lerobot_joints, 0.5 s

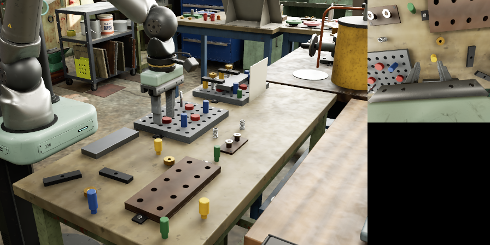R joints 8 20 18 107 -7 54 14, 510 58 103, 0 0 -100, 0 -100 0, 42. Torso joints 462. Base. Camera 1055 -666 483, -51 76 -40, 83 55 -2
{"j1.pos": 7.7, "j2.pos": 20.0, "j3.pos": 17.9, "j4.pos": 106.9, "j5.pos": -7.4, "j6.pos": 54.2, "j7.pos": 13.8, "grip.pos": 38, "t1.pos": 461.8, "forward.pos": 0.0, "left.pos": 0.0, "turn_left.pos": 0.0}

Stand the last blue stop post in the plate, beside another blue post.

{"j1.pos": 19.1, "j2.pos": 21.5, "j3.pos": 13.9, "j4.pos": 104.0, "j5.pos": -6.3, "j6.pos": 55.2, "j7.pos": -2.3, "grip.pos": 38, "t1.pos": 461.8, "forward.pos": 0.0, "left.pos": 0.1, "turn_left.pos": 0.0}
